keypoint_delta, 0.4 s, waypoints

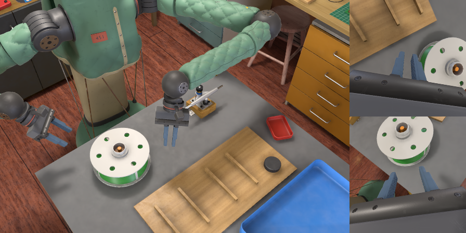R -382 1026 763, 69 72 -5, -7 0 -100, 51. L -22 1030 739, -10 88 -47, -100 -9 3, 16. Camera 1168, 0 77 64, 100 0 0

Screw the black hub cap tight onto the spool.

R500500500 L641494475519516528517516547
